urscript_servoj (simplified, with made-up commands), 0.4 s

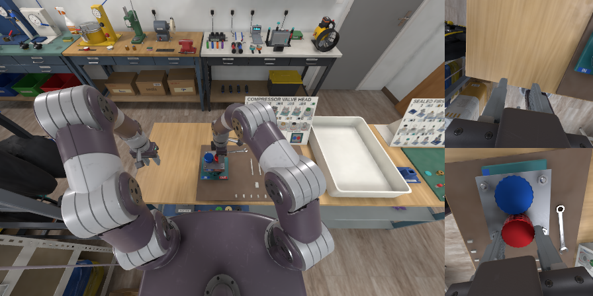R joints -26 38 29 77 1 36 -69, 459 9 149, -1 0 -100, 100 8 -1, 49. L joints 22 15 31 103 1 29 -21, 388 320 216, 2 0 -100, 4 -100 0, 37. Torso joints 856. Base. Head 0 55. Camera 15 2 861, 57 0 -82, 0 -100 0
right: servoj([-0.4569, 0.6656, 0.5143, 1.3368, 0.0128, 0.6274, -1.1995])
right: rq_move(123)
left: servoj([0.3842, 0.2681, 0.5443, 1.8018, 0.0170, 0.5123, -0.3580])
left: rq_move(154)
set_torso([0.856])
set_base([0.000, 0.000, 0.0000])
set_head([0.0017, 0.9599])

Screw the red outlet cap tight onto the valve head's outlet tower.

right: servoj([-0.4701, 0.6490, 0.5239, 1.3577, 0.0083, 0.6134, -0.4065])
right: rq_move(147)
set_base([0.000, 0.000, -0.0002])
set_head([0.0001, 0.9601])
